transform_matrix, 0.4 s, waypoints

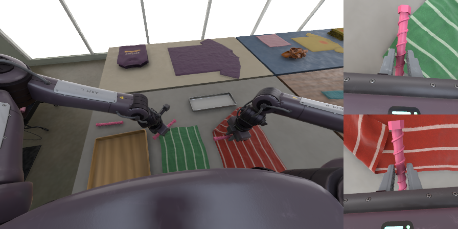R 323 -352 884, 0 0 -100, -100 -1 0, 22. L 418 -11 883, 21 -28 -94, -81 -59 -1, 22. Base. Head -8 56. Camera 126 -12 1460, 55 -8 -83, -14 -99 0
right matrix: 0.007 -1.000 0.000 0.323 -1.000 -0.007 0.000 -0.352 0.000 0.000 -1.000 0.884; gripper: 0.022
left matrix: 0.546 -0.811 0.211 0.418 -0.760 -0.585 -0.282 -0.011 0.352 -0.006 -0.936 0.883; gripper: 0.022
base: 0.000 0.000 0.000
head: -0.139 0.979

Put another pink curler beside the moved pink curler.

right matrix: 0.007 -1.000 0.001 0.322 -1.000 -0.007 0.000 -0.352 0.000 -0.001 -1.000 0.884; gripper: 0.018
left matrix: 0.101 -0.994 0.042 0.375 -0.930 -0.109 -0.352 -0.082 0.354 -0.004 -0.935 0.871; gripper: 0.017
